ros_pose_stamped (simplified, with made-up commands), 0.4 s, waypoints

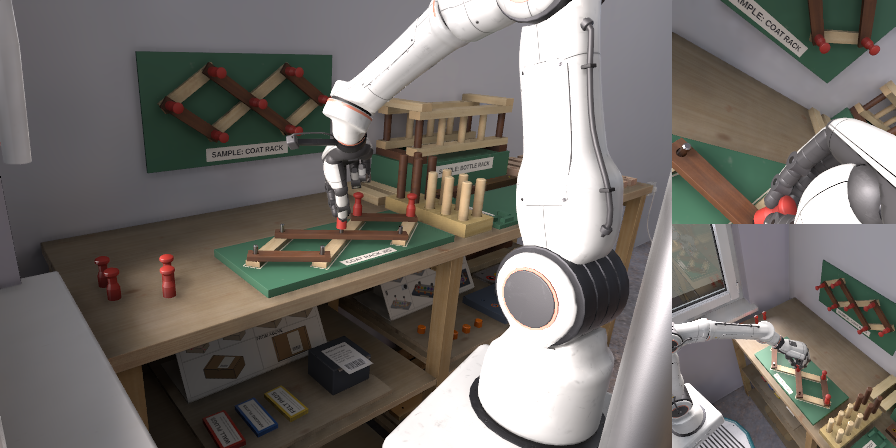R 592 -246 95, -3 -16 -99, 73 -68 9, 3, tips 22 51 176, 34 74 177, 9 77 178, -15 61 79, -31 59 72. Base. Camera -71 601 444, 59 -74 -34, -77 -63 3
pose: {position: {x: 0.5921, y: -0.2457, z: 0.0947}, orientation: {x: 0.914, y: 0.396, z: -0.047, w: 0.068}}
gripper: {position: 0.0031}
thumb: {thumb_x: 0.0224, thumb_y: 0.0514, thumb_z: 0.1764}
index: {index_x: 0.0338, index_y: 0.0743, index_z: 0.1773}
middle: {middle_x: 0.0094, middle_y: 0.0772, middle_z: 0.1784}
ring: {ring_x: -0.0146, ring_y: 0.0609, ring_z: 0.0794}
little: {little_x: -0.0310, little_y: 0.0594, little_z: 0.0720}
base: {forward: 0.0000, left: 0.0000, turn_left: 0.000}

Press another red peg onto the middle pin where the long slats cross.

pose: {position: {x: 0.5912, y: -0.2459, z: 0.0874}, orientation: {x: 0.915, y: 0.396, z: -0.048, w: 0.066}}
gripper: {position: 0.0000}
thumb: {thumb_x: 0.0213, thumb_y: 0.0714, thumb_z: 0.1694}
index: {index_x: 0.0318, index_y: 0.0688, index_z: 0.1748}
middle: {middle_x: 0.0075, middle_y: 0.0622, middle_z: 0.1704}
ring: {ring_x: -0.0150, ring_y: 0.0614, ring_z: 0.0791}
little: {little_x: -0.0302, little_y: 0.0589, little_z: 0.0724}
base: {forward: 0.0000, left: -0.0001, turn_left: 0.000}
